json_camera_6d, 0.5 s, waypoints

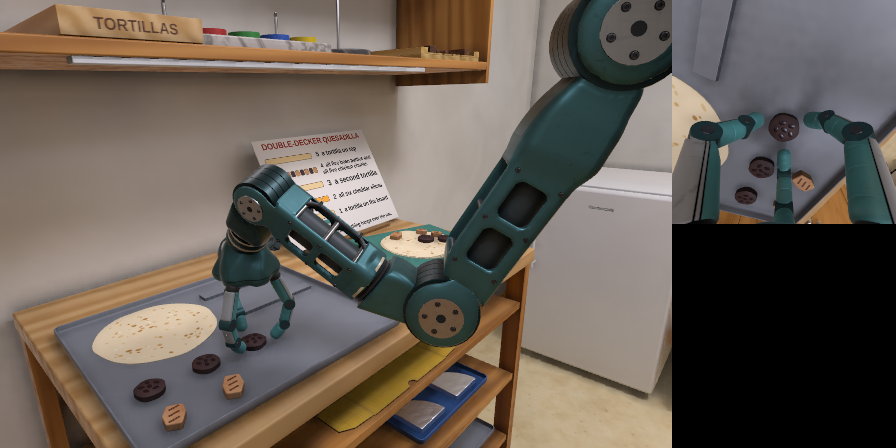R -131 169 694, 2 96 29, 63 21 -75, 54, tips 0 -36 152, 30 18 153, -31 18 153. Base. Camera 384, -3 -96 -28
{"arm": {"position": [-0.131, 0.169, 0.694], "rotation": [0.774, -0.200, 0.601, 0.633, 0.207, -0.746], "gripper": 0.054, "thumb": [0.000, -0.036, 0.152], "index": [0.030, 0.018, 0.153], "middle": [-0.031, 0.018, 0.153]}, "base": [0.000, 0.000, 0.000]}

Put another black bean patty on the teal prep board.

{"arm": {"position": [-0.130, 0.177, 0.698], "rotation": [0.779, -0.198, 0.594, 0.626, 0.209, -0.751], "gripper": 0.035, "thumb": [0.000, -0.025, 0.151], "index": [0.020, 0.012, 0.151], "middle": [-0.021, 0.012, 0.151]}, "base": [0.000, 0.000, 0.000]}
